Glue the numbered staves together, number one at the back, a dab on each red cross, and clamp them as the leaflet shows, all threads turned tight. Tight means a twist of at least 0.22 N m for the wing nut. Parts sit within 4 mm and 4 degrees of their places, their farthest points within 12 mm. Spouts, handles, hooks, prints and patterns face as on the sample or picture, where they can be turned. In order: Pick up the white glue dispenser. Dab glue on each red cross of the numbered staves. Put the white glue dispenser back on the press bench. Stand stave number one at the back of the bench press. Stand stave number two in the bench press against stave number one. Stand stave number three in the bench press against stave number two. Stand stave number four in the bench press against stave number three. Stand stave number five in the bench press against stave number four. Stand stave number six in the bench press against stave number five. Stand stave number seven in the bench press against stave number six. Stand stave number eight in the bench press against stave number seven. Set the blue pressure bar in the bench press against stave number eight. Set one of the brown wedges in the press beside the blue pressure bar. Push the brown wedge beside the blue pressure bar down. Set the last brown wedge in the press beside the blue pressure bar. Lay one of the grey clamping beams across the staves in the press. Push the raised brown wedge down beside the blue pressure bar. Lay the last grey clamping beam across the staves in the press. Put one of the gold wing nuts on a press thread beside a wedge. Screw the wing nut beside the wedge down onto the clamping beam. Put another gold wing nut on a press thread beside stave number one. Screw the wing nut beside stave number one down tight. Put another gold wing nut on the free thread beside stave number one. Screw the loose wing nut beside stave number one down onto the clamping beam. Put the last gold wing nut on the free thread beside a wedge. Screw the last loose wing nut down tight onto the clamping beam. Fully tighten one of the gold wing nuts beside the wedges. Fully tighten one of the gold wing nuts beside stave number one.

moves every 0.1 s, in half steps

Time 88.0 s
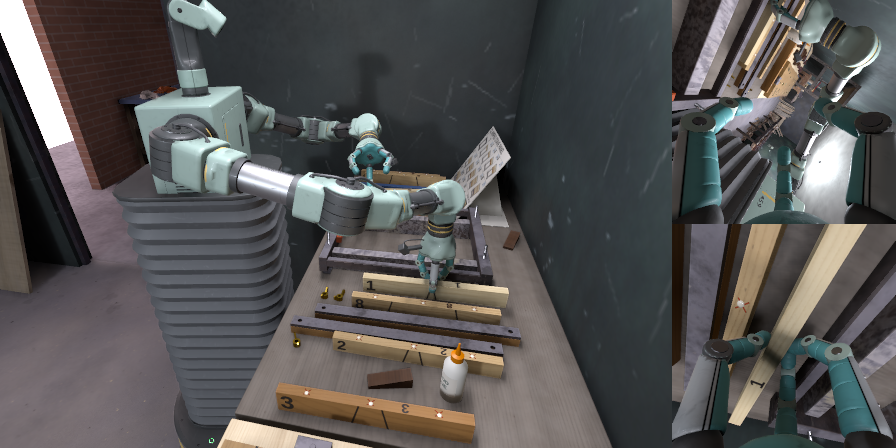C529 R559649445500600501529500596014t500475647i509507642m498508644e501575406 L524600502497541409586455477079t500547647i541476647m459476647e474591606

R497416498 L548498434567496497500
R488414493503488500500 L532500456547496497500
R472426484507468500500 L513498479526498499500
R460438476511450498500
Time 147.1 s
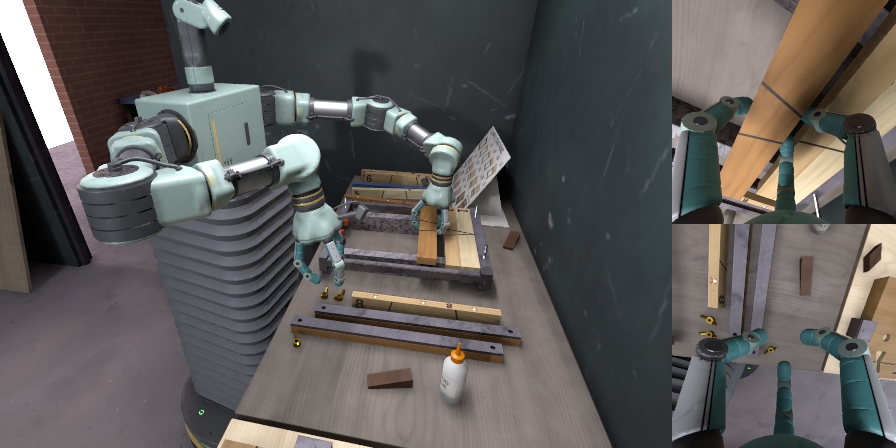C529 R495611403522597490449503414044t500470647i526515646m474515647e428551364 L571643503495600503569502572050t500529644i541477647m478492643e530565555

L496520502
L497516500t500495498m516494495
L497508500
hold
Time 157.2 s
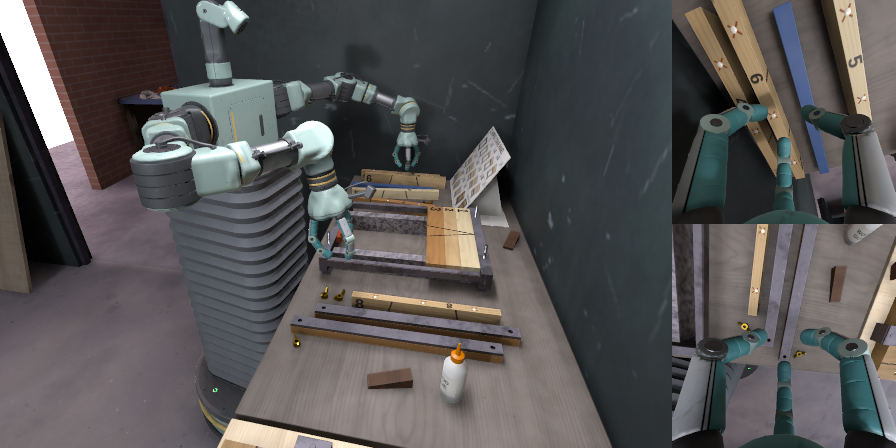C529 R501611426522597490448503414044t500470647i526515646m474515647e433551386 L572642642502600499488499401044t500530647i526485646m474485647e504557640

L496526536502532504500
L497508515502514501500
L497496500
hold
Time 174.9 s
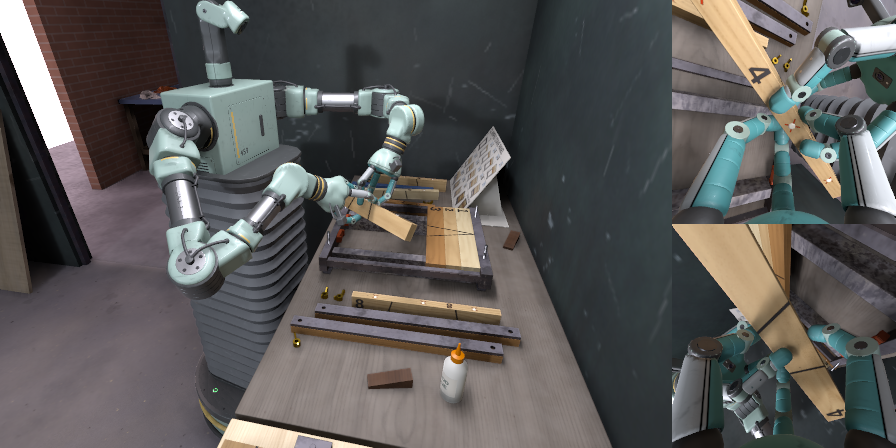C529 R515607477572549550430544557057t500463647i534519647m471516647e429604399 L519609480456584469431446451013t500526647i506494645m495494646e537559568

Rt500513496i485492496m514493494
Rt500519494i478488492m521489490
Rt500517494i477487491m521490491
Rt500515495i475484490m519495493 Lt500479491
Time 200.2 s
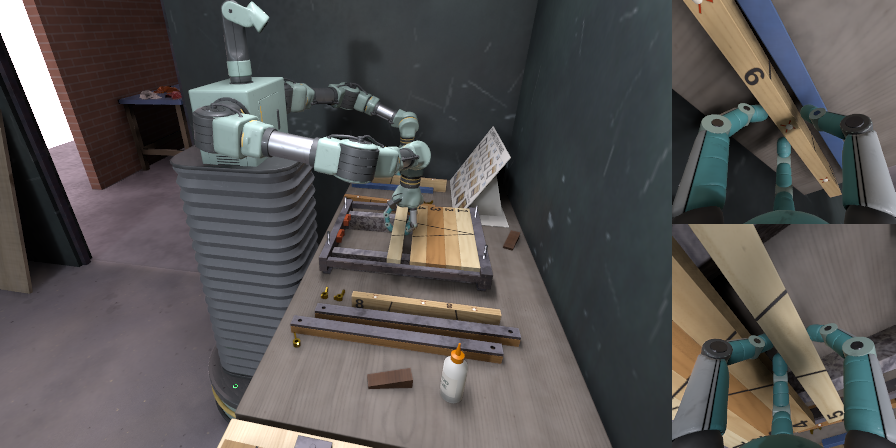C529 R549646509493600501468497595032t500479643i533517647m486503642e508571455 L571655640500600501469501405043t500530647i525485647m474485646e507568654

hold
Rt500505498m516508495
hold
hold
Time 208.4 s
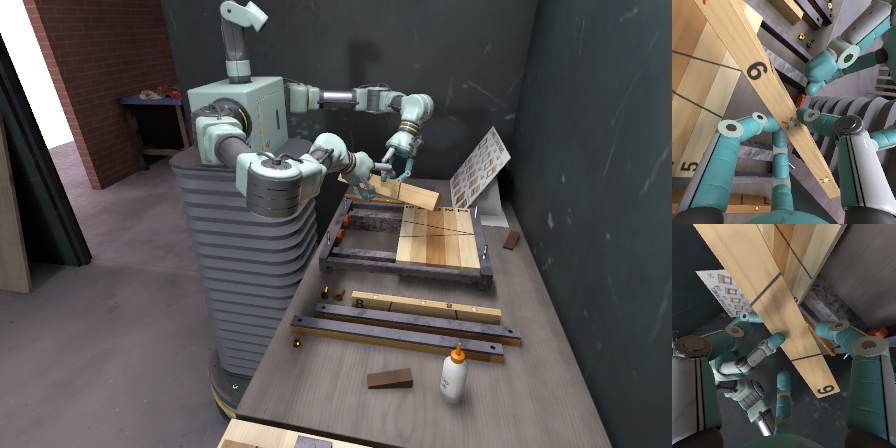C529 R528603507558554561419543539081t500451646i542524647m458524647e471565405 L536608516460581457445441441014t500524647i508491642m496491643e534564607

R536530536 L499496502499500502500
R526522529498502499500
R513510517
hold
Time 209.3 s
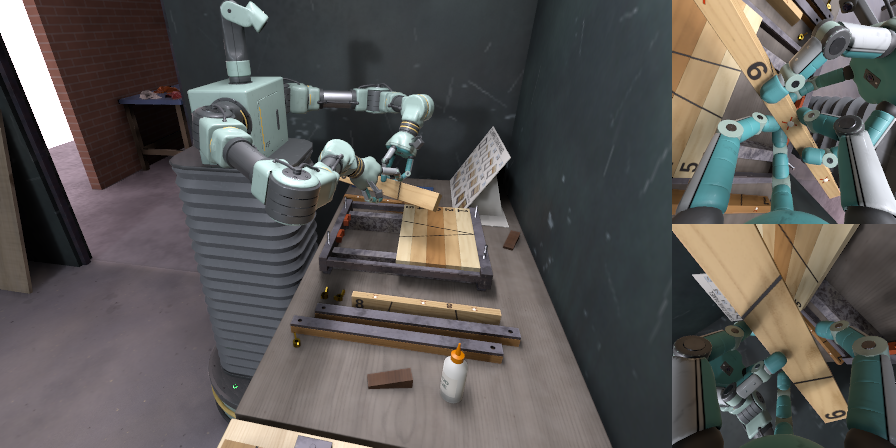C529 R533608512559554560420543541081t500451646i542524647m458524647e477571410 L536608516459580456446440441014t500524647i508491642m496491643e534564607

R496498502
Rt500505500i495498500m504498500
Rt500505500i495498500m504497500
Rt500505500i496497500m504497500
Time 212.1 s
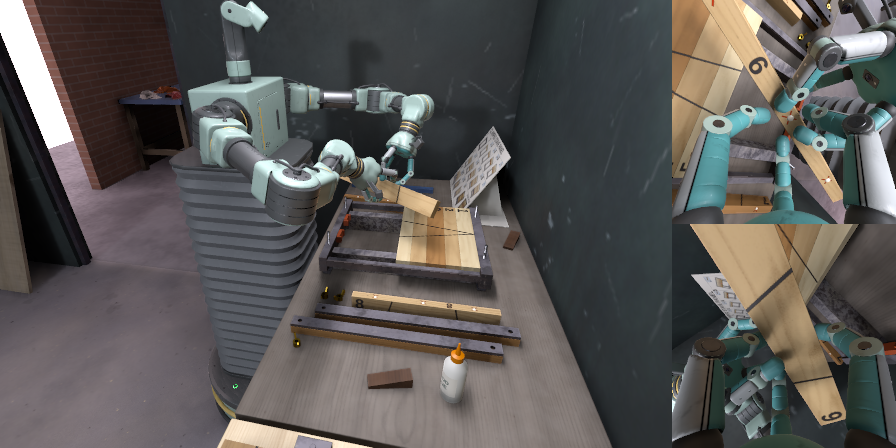C529 R533608512559554560420543541047t500473644i538523647m478505643e477571410 L537608516459580456446440441041t500531647i523486645m477485646e534564607

Rm515502495 L498496503m496500501
Ri472481490 L504484508
Rm515503495 L509472514
L516458522
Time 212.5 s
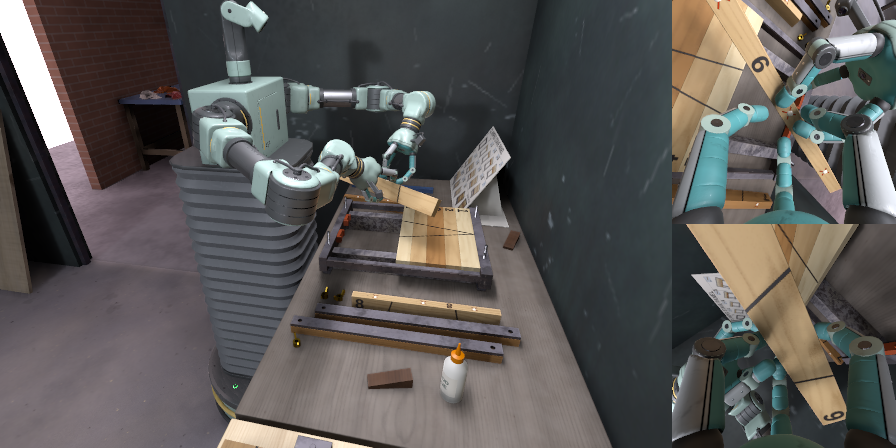C529 R533608512559554560420543541047t500473644i539522647m479505643e477571410 L538605517459580456446440441043t500530646i525485646m475485646e534563608

L518454533501498498500
L517466569511494495500
L512486605520490490500
L509506630527486487500
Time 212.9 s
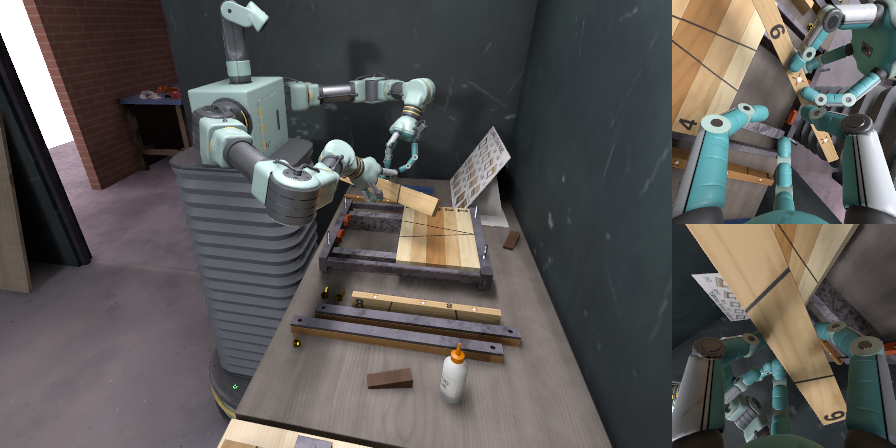C529 R533608512559554560420543541047t500473644i539522647m479505643e477571410 L542600532465585461446447434043t500530646i525485646m475485646e532557616

R499494502500502503500m515504495 L505520635528484486500
R509480501507512518500e515470506 L506536631528484486500
R521466498514522535500 L506552624527484487500
R523472499516530546500 L508568612527484487500
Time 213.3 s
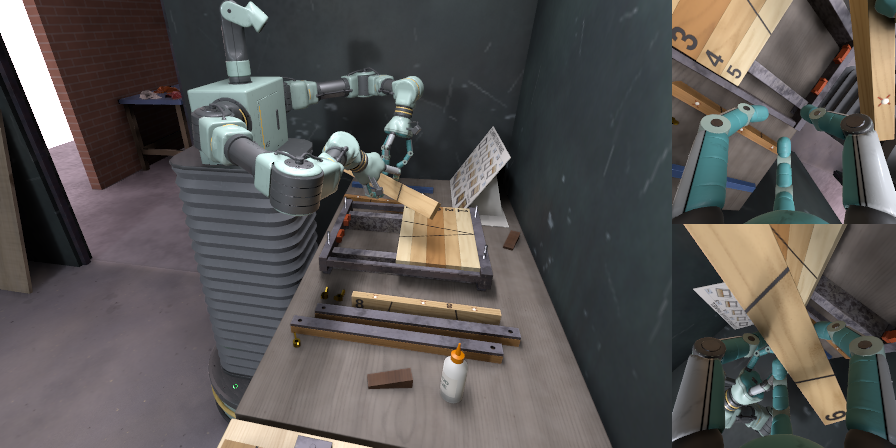C529 R536604512557559558419529550047t500473644i540522647m479506643e479567411 L543608557476593473450465421043t500530646i525485646m475485646e525554633

R517488497513532549500 L506582604526482484500
R508512499511534550500m515505496 L503594591525482483500
R503530500506536549500e533490529 L502602583525482483500
R500542500499536549500 L500610572526482482500e484528523
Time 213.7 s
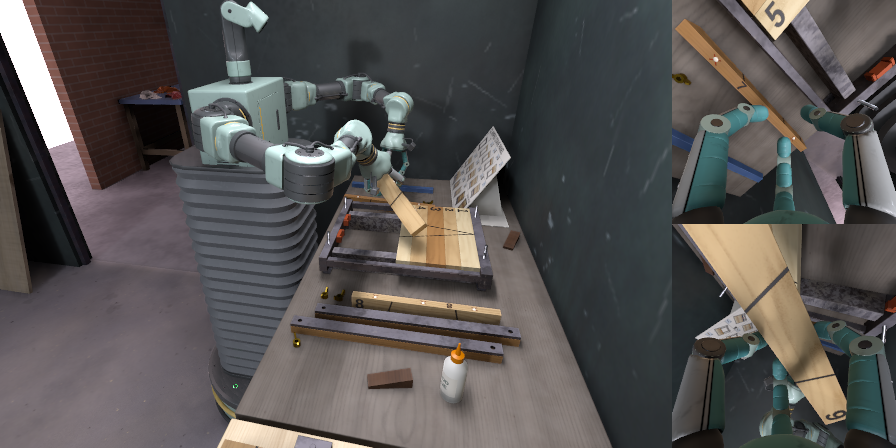C529 R538608512547573550428500569047t500473644i540521647m479506643e485563415 L545627574488598487458483411043t500530646i525485646m475485646e518558642

R503544500493534550500 L502612561524484480500e491534509
R504544501488532551500 L500600547520486483500
R506544502482530549500 L499580532515488486500
R505546504476526547500t500507498m516506495 L497550518509492491500
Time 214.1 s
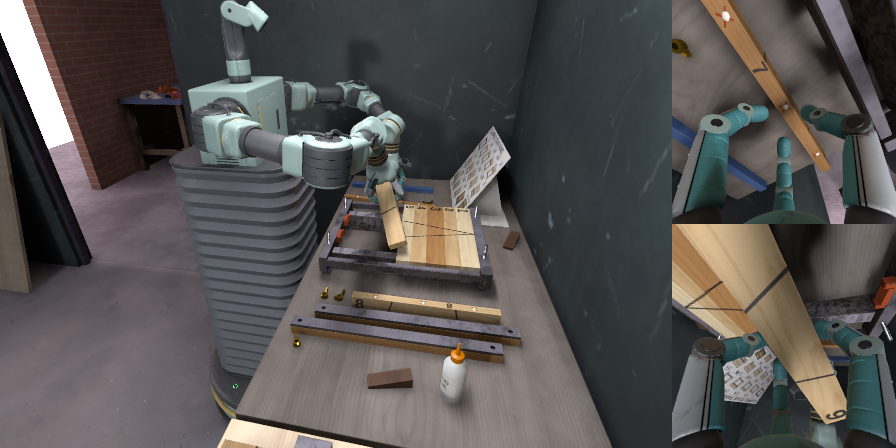C529 R539618511529589534446486583047t500473644i540521647m479506643e494560425 L545645583499600499465499406043t500530646i525485646m474485646e516564644

R503546502471524546500
R503542502467522545500
R502540501465520544500
R502534501467516538500
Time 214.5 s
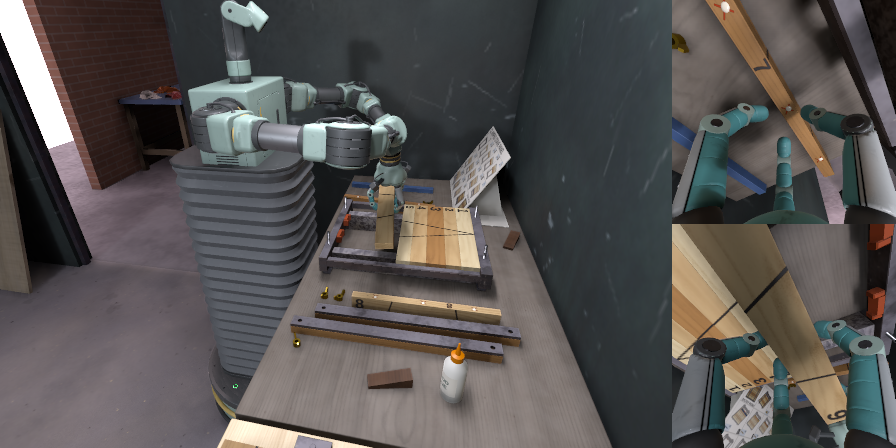C529 R539627511504599511462491592047t500473644i540521647m480506643e504556441 L545647584500600500466500406043t500530646i525485646m474485646e516566644

R500534500473512530500
R500552500484508518500
R498572499
R495560496
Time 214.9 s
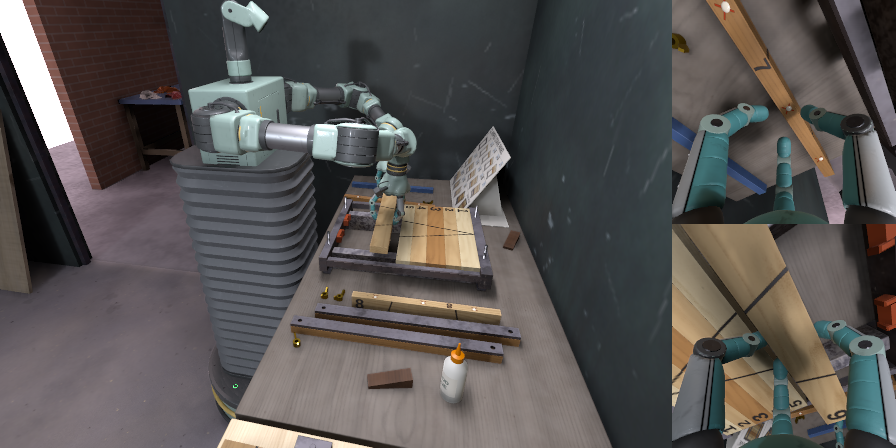C529 R539639511493600502467496594047t500473644i540521647m480507643e508560451 L545647584500600500466499406043t500530646i525485646m474485646e516566644

hold
Ri469484490
hold
R497496500
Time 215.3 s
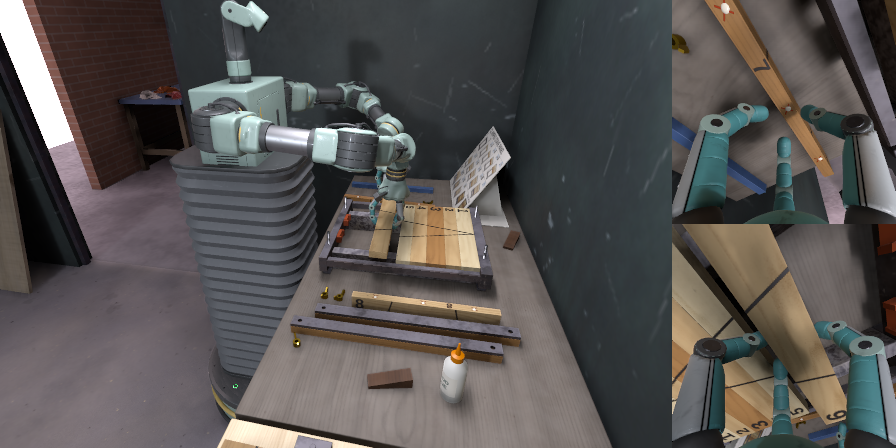C529 R539641511494600502467496594047t500473644i540522647m479507643e508562452 L545647584500600500466499406043t500530646i525485646m474485646e516566644

R497502500498500499500 L498508499
R499510502497500498500 L498526496
R499520502496502499500 L498540493
R497524500 L498544496
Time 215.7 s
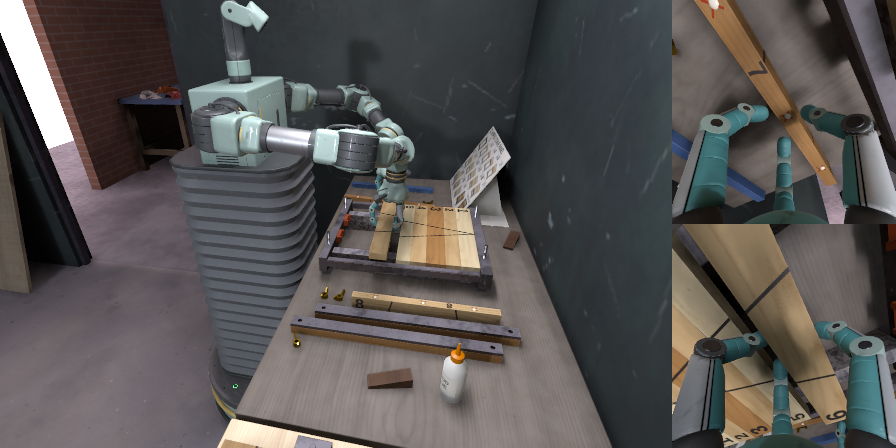C529 R539644512494600500468498595047t500473644i540522647m479507643e509563453 L545652583499600500466499406043t500530646i525485646m474485646e517568643

R496522499t500506498m516507495 L498532499501500498500
R496516499
R497508500 L497502498
hold
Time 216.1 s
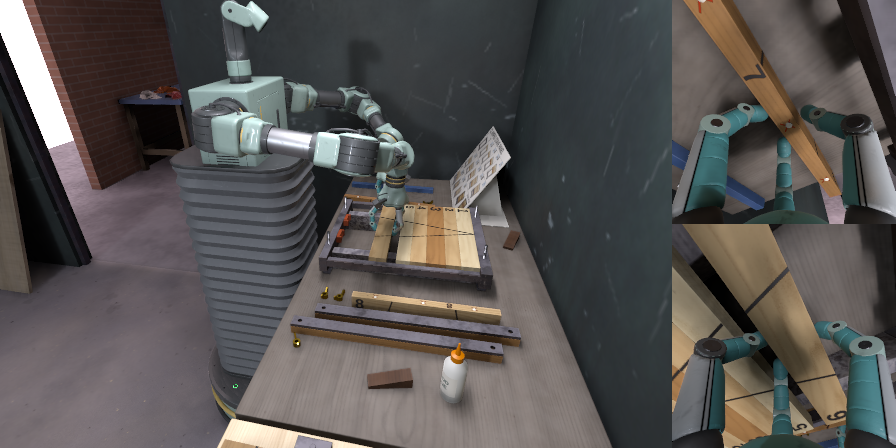C529 R539647512494600500468499595047t500473644i540522647m479507643e509566454 L545656583500600500466500406043t500530646i525485646m474485646e517571642

R497498498
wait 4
L497496498
L498494496
hold
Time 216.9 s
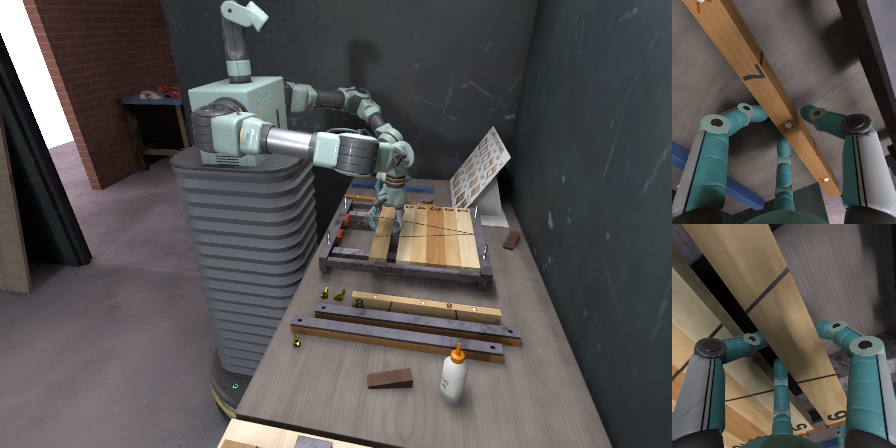C529 R539647512494600500468498595047t500473644i540522647m479507643e509566454 L545656583500600500466500406043t500530646i525485646m474485646e517571642

Rt500504498m516507495 L497496498
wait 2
R498500499t500502499i484491496m507501498 Lt500495500i497502500m504502500
Rt500501500i499500500m500500501
Rt500499500i501501500m499501500 Lt500495500i497502500m504502500
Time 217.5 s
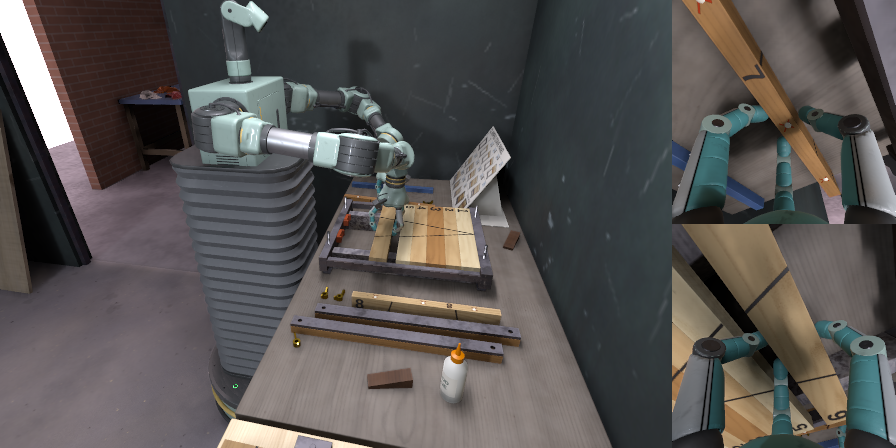C529 R539647512494600500468498595048t500473644i541523647m479507643e509566454 L545656583500600500466500406038t500527646i524486646m477486646e517571642

Rt500497500i502501500m497502500 Lt500495500i496502500m504503500
Rt500496500i502501500m496503500 Lt500495500m504503500
R496498499t500488502i505504500m488509502 Lt500495500i496502500m504503500
Rt500483502i509506500m482514503 Lt500501500i501500500m505503500
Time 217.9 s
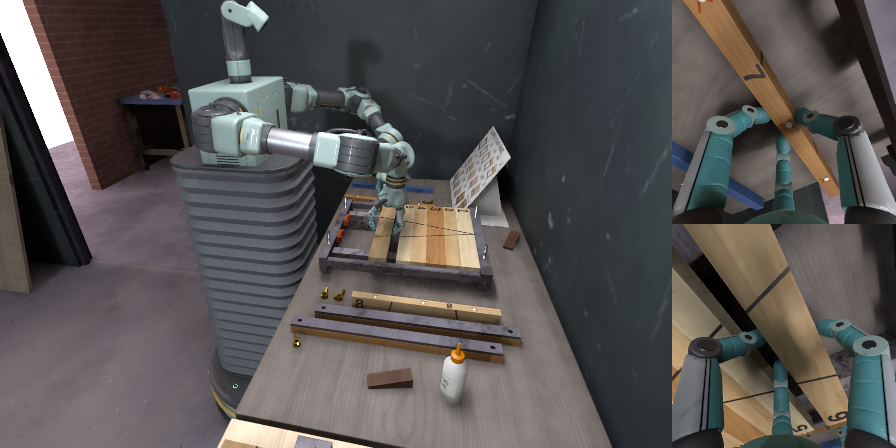C529 R539647512494600500468498595058t500467644i545525647m474510643e509566454 L545656583500600500466500406031t500522647i521487647m480487647e517571642

Rt500485502i506504500m484513503 Lm505504500
Rt500491501i501501499m486511502 Lm505505499
Ri496498500m488508501 Lm506505499
Ri495497499m489506500 Lm506505499
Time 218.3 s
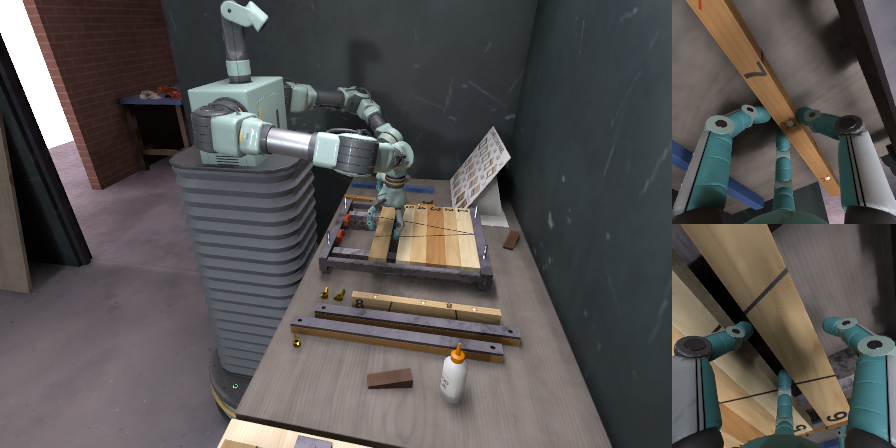C529 R539647512494600500468498595085t500452646i549528647m460525647e509566454 L545655583500600500466500406031t500525647i522487646m484489647e517571642

Rt500499500i494497500
Lt500495498i496503498m505504497
Rm494500500 Lt500488495i488507494m512509492
Ri498499500m495499500 Lt500482492i481511490m518513487
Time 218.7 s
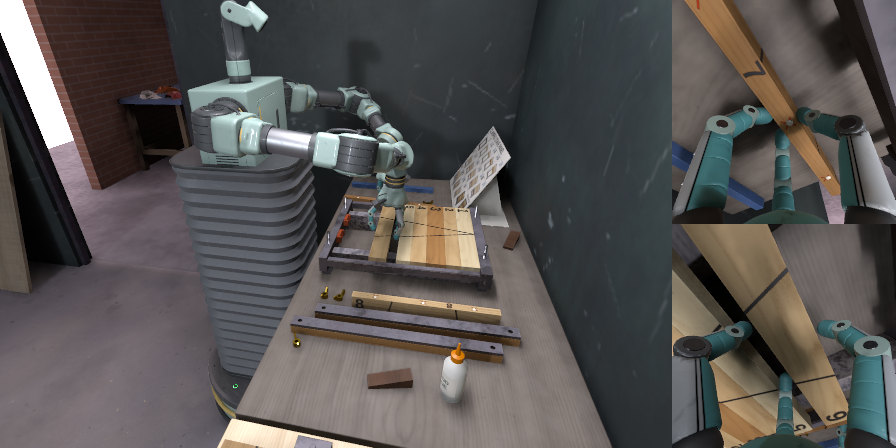C529 R539647512494600500468498595084t500452646i543525647m456528647e509566454 L545656583500600500466500406024t500524646i518489645m488490646e517571642

Rt500501500i498499500m497498500 Lt500481491i483510491m517514487
Rt500507499i491495499m507493499 Lt500480491i491509495m512514491
Rt500513498i485491497m515488497 Lt500482492i492508495m511513491
R497496498497502490500t500498500i501501500m500497500 L498490499
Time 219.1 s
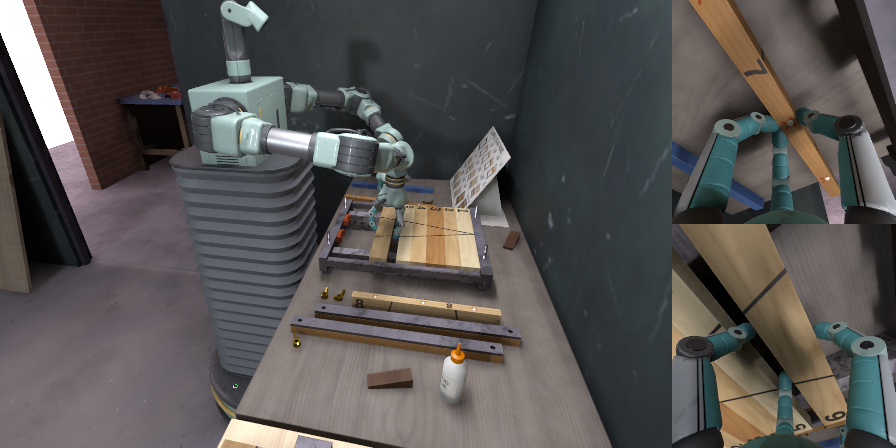C529 R539647512495600500468498595070t500458646i537521646m462524646e509566454 L545656583500600500466500406015t500523646i509491641m496491643e517571642

R491488496495502476500t500493501i506503500m495500501 L498478499
R486482495493502462500t500490501i507505500m493502501 L497462498
R482480497492502457500t500496500i503502500m497502500 L497446498
R481480499493502455500t500499500m500501500 L497430498
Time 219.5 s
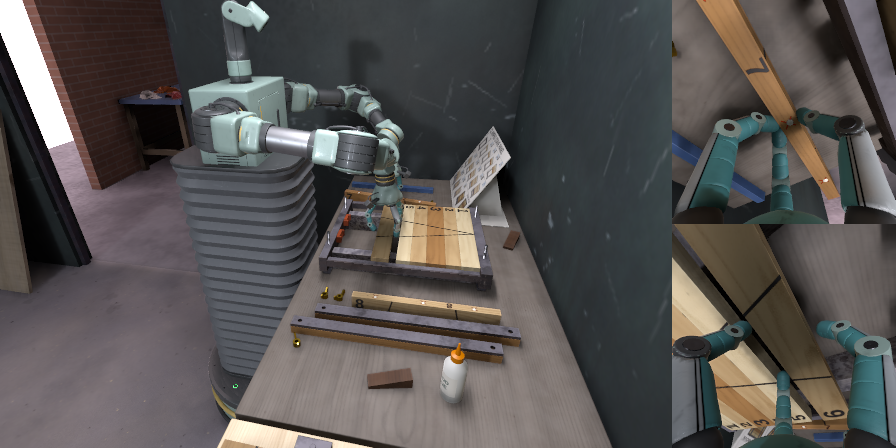C529 R538645511515599496469509595083t500451646i543525646m457524647e508563451 L545650583500600500466500406015t500523646i509491641m496491643e517568643

R484480498493502455500t500501500 L498416499
R498482496494500464500i499500500 L498426499
R523490492 L497456498
R537496490 L497484498
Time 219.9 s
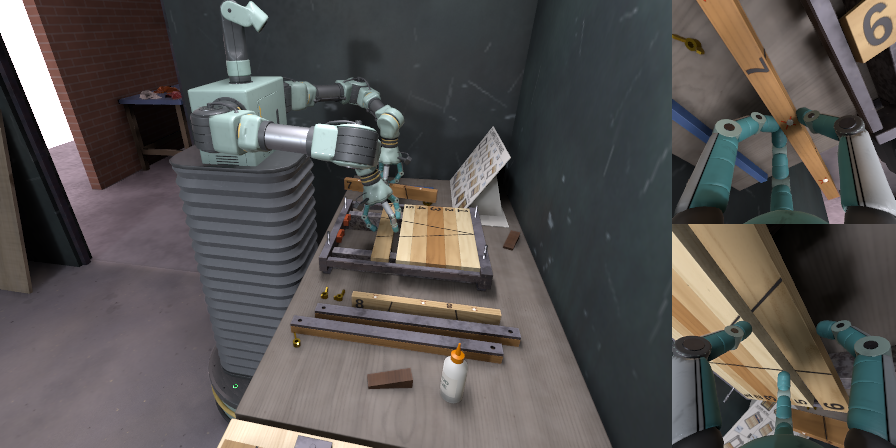C529 R539642511537593492473519594082t500451646i543525646m458524647e508561451 L545638583500600500466500406015t500523646i509491641m496491643e516562645

R534498490
R523498492
R515496493
R508496496i498499501
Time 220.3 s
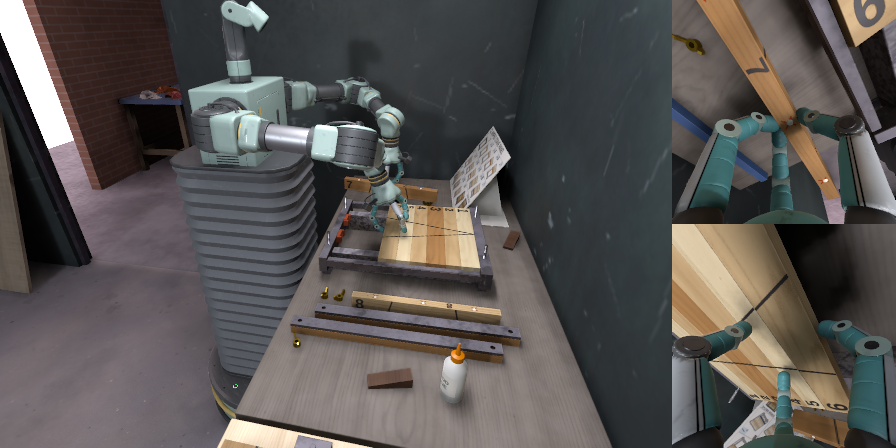C529 R544642510537593492473519594083t500451646i544526646m458524647e508561450 L546638583500600500466500406015t500523646i509491641m496491643e517561645

R504496498i498498501
R493496500
R479494502i495497500
R473492503i495497500e502490507
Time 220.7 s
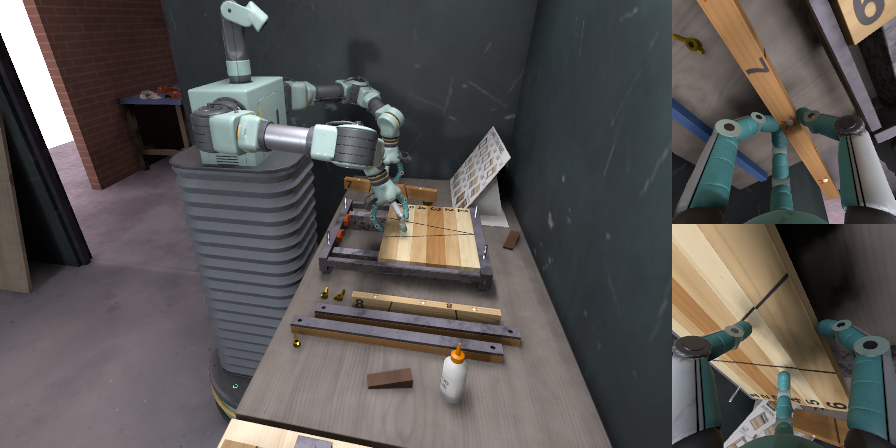C529 R544642510537593492473519594082t500451646i543525647m458524647e508561450 L545638583500600500466500406015t500523646i509491641m496491643e516561645

Ri498499500e502490504 Li493509495m509514491
Ri501500500
Ri501501500
hold
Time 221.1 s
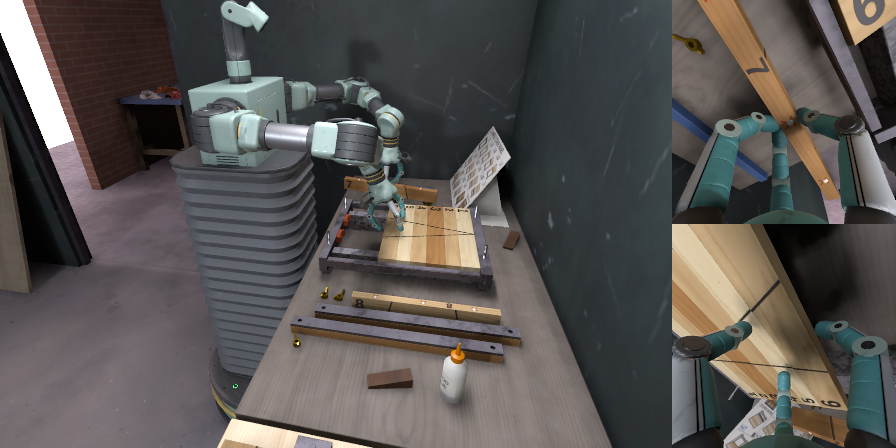C529 R542641510537593492473519594081t500451646i542524647m458524647e508559451 L545638583500600500466500406015t500523646i509491641m496491643e516562645

hold
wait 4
R491462496498470496500t500502500i497498500m503498500 L494458474495510504500
R486424492497440490500t500508500i490494499m510494499 L490422446491520509500
R482396487497422483500t500503500i496498499m504498500 L486400421487526511500m509515491
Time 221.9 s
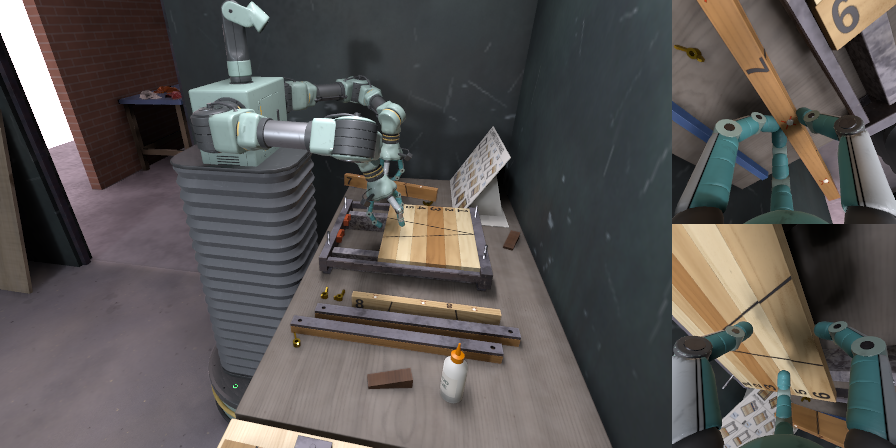C529 R541635510540592498457521588075t500454646i539522647m461522646e506554447 L545632579497600497461496408015t500523646i509491641m496491643e518559643

R478396486501420478500t500511499i488493498m512493498 L483406411487524511500
R475396487507424470500t500498500i504502500m497502500e439446404 L485418402483522513500
R471396486517428463500e420466389 L484430397481522513500
R460402483526434457500i507504501m493504501 L483444391477520515500
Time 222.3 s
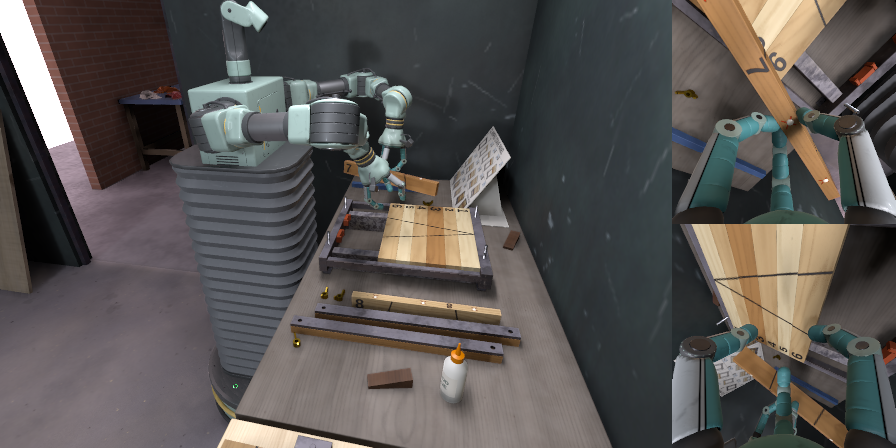C529 R537615508551582524424529558068t500457646i536521646m464521646e495543429 L542616561489599488448484416014t500524646i509491641m496491643e524553633

R450414481535442456500 L481454387475518517500
R444438479535454459500 L482464383473516520500
R447464478530466465500e391584408 L481470380470514520500
R462486487521480478500 L483480381467512521500
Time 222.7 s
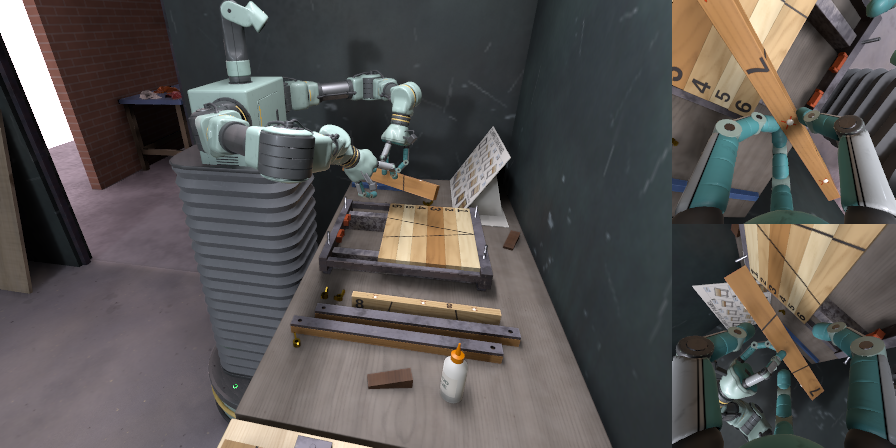C529 R528602505557559557418541540075t500455646i539522647m461523647e474552406 L539609538475593474442464427014t500524646i509491641m496491643e531555620

R484496495510492490500 L482488385466510522500
L486494401470506520500
R499498504 L489498423475504517500
L492496457485502511500
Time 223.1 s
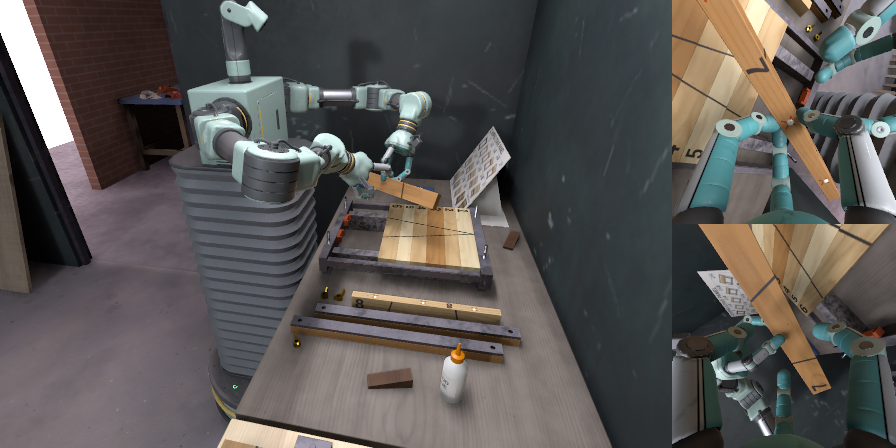C529 R526602505557554562418543539075t500455646i539522647m461523647e470557403 L537608518461582459445443439014t500524646i509491641m496491643e534563608

L493496482m508516491
hold
hold
R498498503
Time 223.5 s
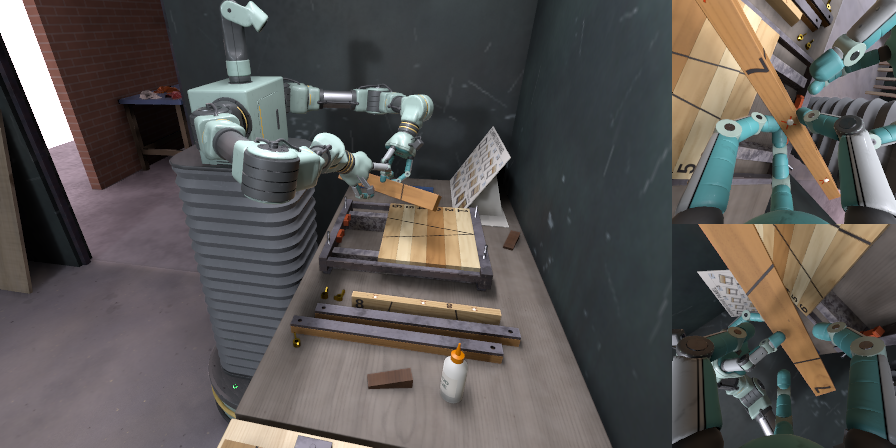C529 R526601505557554562418542539075t500455646i539522647m461523647e469557403 L536608515459580456446440441014t500524646i508491641m496491643e534565607

hold
L500498503
R501498506 L499498504
R500498507 L498498506
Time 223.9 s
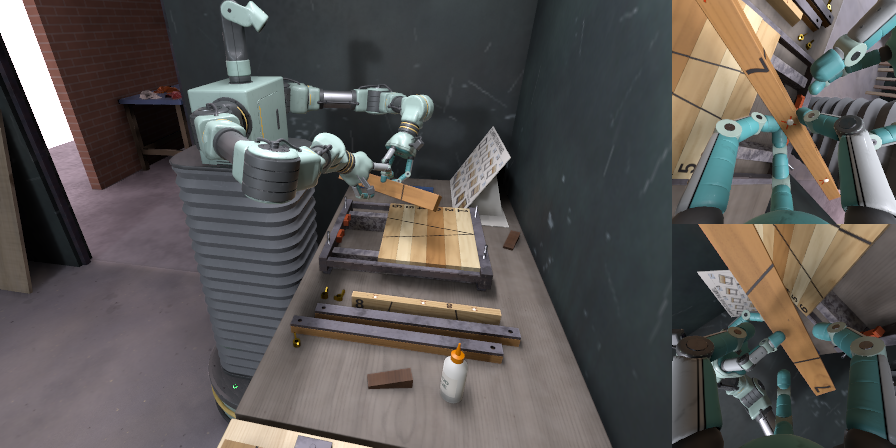C529 R526602505557554562418542539075t500455646i539522647m461523647e470557403 L536608515459580456446440441014t500524646i508491641m496491643e534565607

hold
R498498503
hold
hold
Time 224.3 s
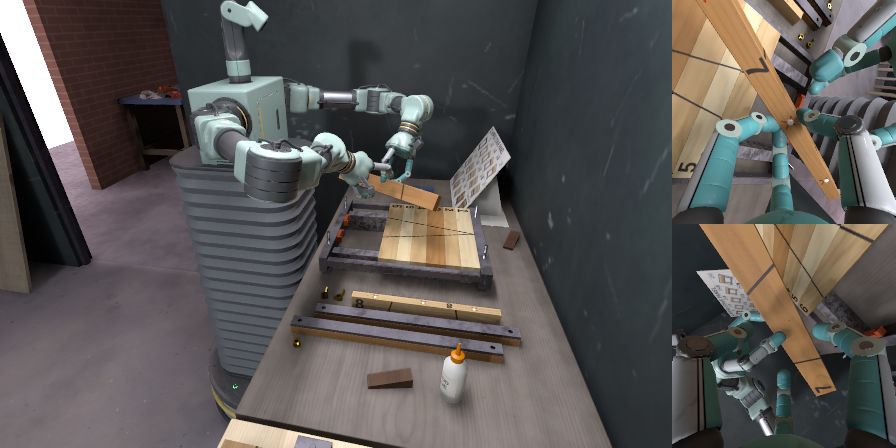C529 R526602505557554562418542539075t500455646i539522647m461523647e470557404 L536608516459580456446440441014t500524646i508491641m496491643e534565607

R512510514500504500500
R527522527502506501500e536546526
R536530536502506501500e541564532
R532526534e533558529
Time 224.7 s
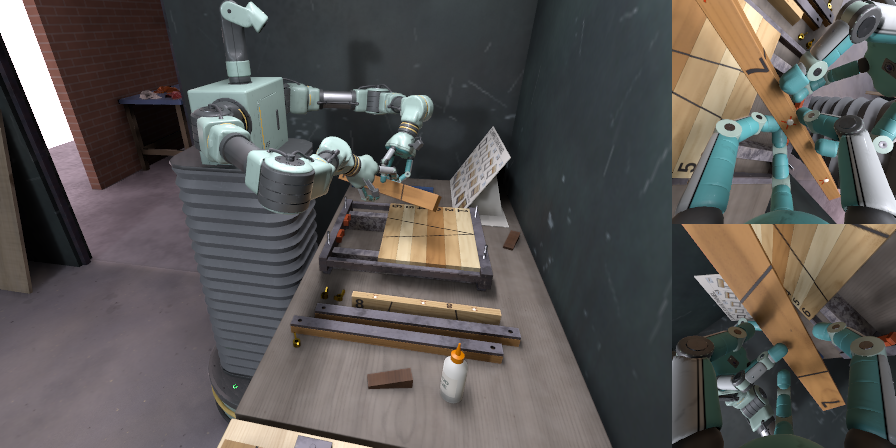C529 R532606510559554560419541542075t500455646i539522647m461523647e475564407 L536608516459580456446440441014t500524646i508491641m496491643e534565607

R521514523e522534521
Li493509494m508517491
hold
hold
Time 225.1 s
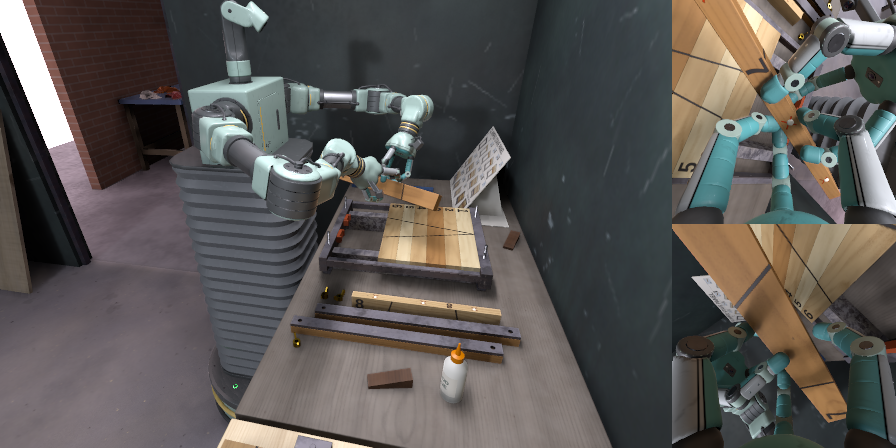C529 R534607512559554560419542542075t500455646i539523647m461523647e478568410 L536608516459580456446440441014t500524646i508491641m496491643e534565607

hold
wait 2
R497498500
R496498499
hold
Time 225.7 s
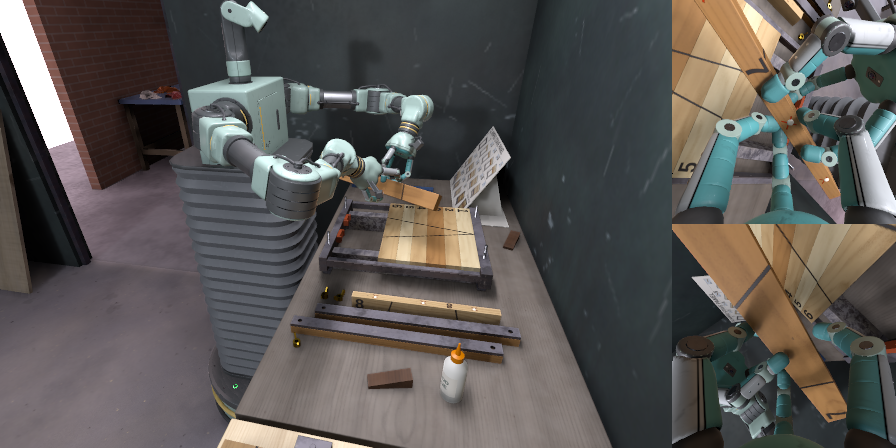C529 R534608512559554560419542542075t500455646i539523647m461523647e478568410 L536608516459580456446440441014t500524646i508491641m496491643e534565607

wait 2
Rt500504500i496498500m504498500
Rt500505500
Rt500505500i496497500m504498500
Rt500505500i496497500m504497500 Lm507518491
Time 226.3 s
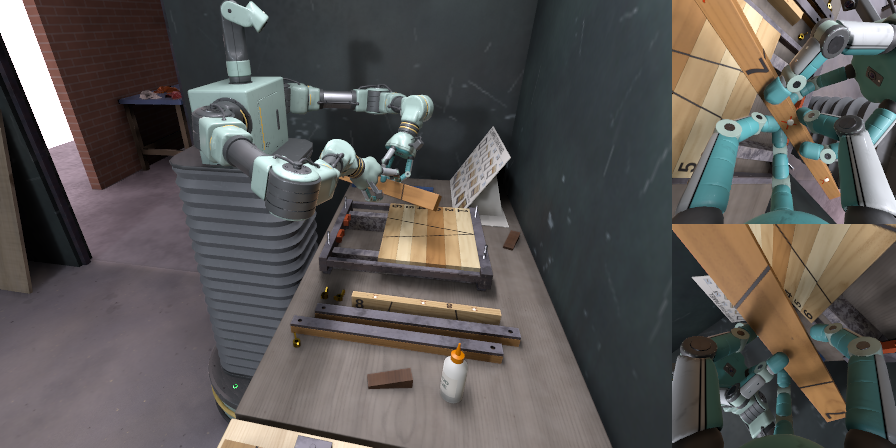C529 R534608511559554560419542542067t500459646i536521647m464521647e478568410 L536608516459580456446440441014t500524646i508491641m496491643e534565607

Rt500505500i496497500m504497500
Rt500505500i495498500m504497500
Rt500499500i499500500m505498500
Rm505498500
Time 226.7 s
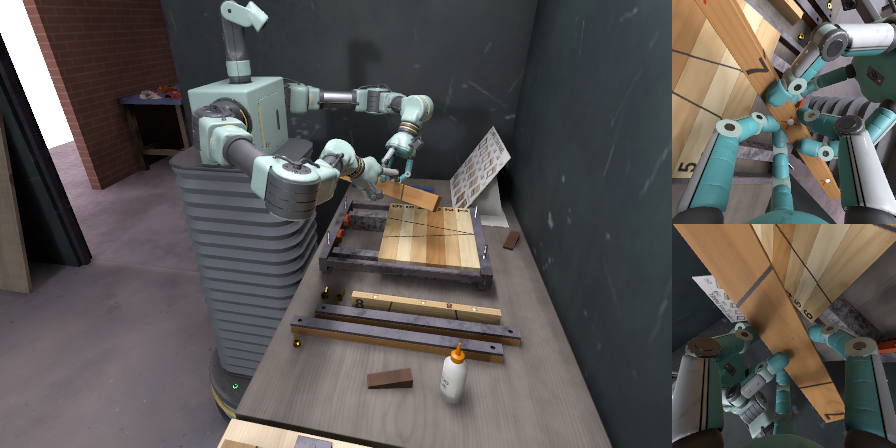C529 R533607511559554560419542542061t500461647i534520647m467518647e478568410 L536608516459580456446440441014t500524646i508491641m496491643e534565607

Rm505498500
Rm505498500
Rt500505499i494496498m506498498
Rt500512497i485491495m514493495
Rt500518495i477487492m522489491
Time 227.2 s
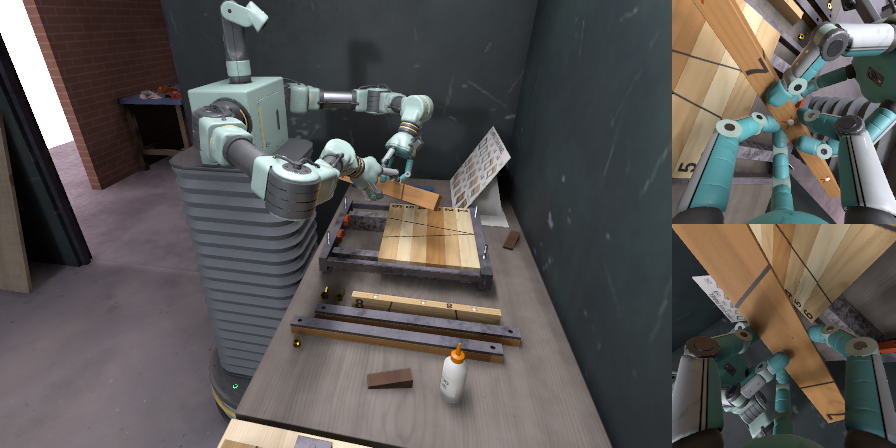C529 R534607511559554560419542542056t500463646i533519646m471514646e478568410 L536608516459580456446440441014t500524647i508491641m496492643e534565607

Rt500517495i476487491m521490491
Rt500516495i474484490m520494492
Rt500513496i475483490m516500495
Ri476482491m516503496 Li494509495
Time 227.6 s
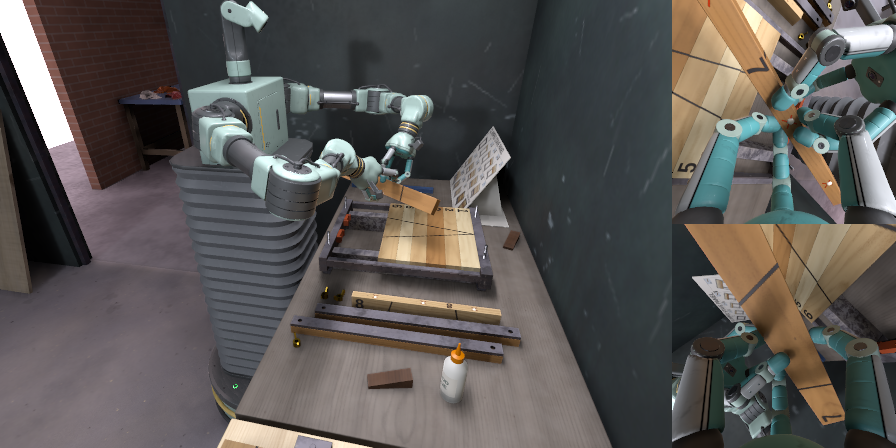C529 R534607512559554560419542542045t500470645i532521646m477505643e478568410 L536608516459580456446440441014t500524647i508492641m495492643e534565607

Rm516504496
Ri477481491
hold
Ri476481490m516505496 L499496502t500490496i497504498m505507496
